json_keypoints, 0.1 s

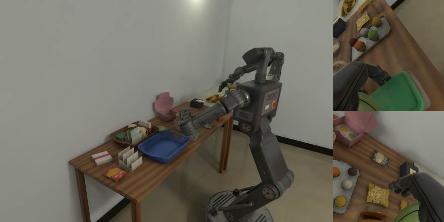R 433 -269 315, 0 0 -100, 100 0 0, 96, tips 15 -12 123, 21 106 124, 4 106 125, -13 107 122, -28 104 102. L 429 154 67, 4 1 -100, -32 95 0, 82, tips 14 2 124, 24 -95 126, 7 -95 125, -10 -42 59, -22 -41 53. Base. Camera -585 1319 830, 70 -62 -36, -66 -75 2
{"right": {"points": [433.5, -268.9, 434.8, 375.2, -268.8, 314.9, 491.2, -268.8, 314.6], "thumb": [15.0, -12.0, 123.1], "index": [21.1, 105.7, 124.2], "middle": [4.0, 106.3, 125.3], "ring": [-12.5, 106.7, 121.6], "little": [-28.1, 104.4, 102.2]}, "left": {"points": [423.7, 152.4, 186.6, 412.2, 201.9, 66.5, 444.9, 105.2, 66.8], "thumb": [14.3, 2.2, 123.9], "index": [23.8, -94.8, 125.6], "middle": [6.7, -95.1, 125.1], "ring": [-10.2, -42.0, 59.0], "little": [-21.7, -40.8, 53.3]}, "base": [0.0, 0.0, 0.000]}

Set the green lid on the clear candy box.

{"right": {"points": [433.5, -269.2, 434.8, 375.2, -269.0, 314.9, 491.2, -269.0, 314.6]}, "left": {"points": [423.7, 151.9, 186.6, 411.9, 202.4, 66.6, 445.2, 104.2, 66.8], "thumb": [14.7, 1.8, 123.9], "index": [23.8, -96.8, 125.6], "middle": [6.6, -95.1, 125.1], "ring": [-10.3, -42.1, 59.1], "little": [-21.3, -40.8, 53.3]}, "base": [0.1, 0.1, 0.000]}
